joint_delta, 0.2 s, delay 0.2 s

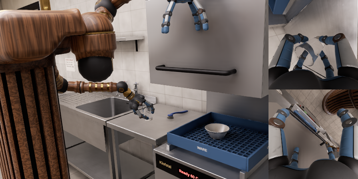R joints -51 117 55 109 51 110 17, 498 -311 686, 0 0 -100, 0 100 0, 195, tips 0 -110 179, 109 0 179, 0 109 179, -109 0 179. L joints 62 64 -101 104 43 -52 76, 784 238 111, 58 -24 -78, -77 -46 -44, 60, tips 0 40 179, 38 1 178, 0 -40 178, -43 -1 179. Torso joints 505. Camera -389 -980 679, 64 74 -22, 74 -67 -7

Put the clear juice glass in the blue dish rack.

R499499500501500500500500 L494516507509537517465485t500491497i489499496m500512496r515501495
